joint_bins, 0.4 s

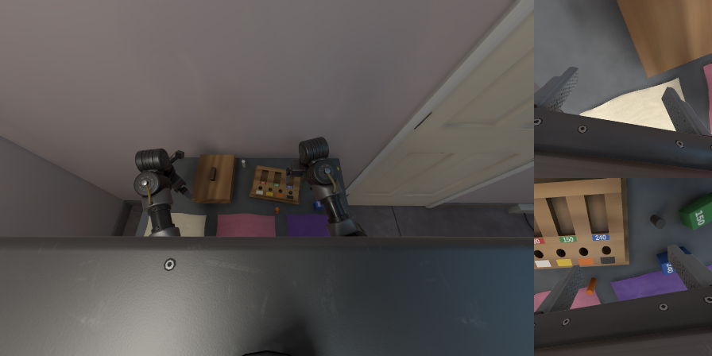R joints 10 -3 -17 98 1 -109 16, 457 -143 927, 0 0 -100, 0 -100 0, 110. L joints 6 -2 21 102 -13 -107 -47, 429 355 910, 0 0 -100, -63 -78 0, 110. Torso joints 945. Base. Head 0 63. Camera 113 0 1621, 45 0 -89, 0 -100 0

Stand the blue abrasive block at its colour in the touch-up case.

125 131 127 131 134 128 141 236 128 128 128 128 128 128 128 255 128 128 128 128 128 128
